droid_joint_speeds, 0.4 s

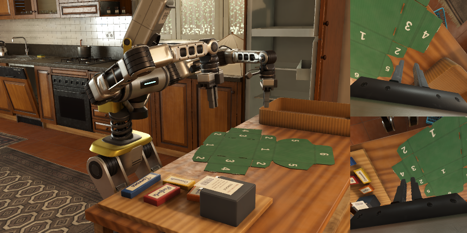R joints 117 17 -94 94 -69 90 -105, 415 -10 1084, 9 3 -100, -2 100 2, 13. L joints 117 64 -113 88 -79 93 -130, 457 395 1007, 0 0 -100, -47 88 0, 25. Torso joints 386. Base. Camera 1086 -1204 1405, -56 79 -26, 82 57 -3

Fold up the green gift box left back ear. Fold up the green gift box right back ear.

[-0.38, -0.07, -0.31, -0.36, -0.58, -0.54, -0.37, 1.00, -0.28, 0.03, -0.06, -0.06, -0.09, -0.32, -0.09, 1.00, 0.000, 0.000, 0.000, 0.000]
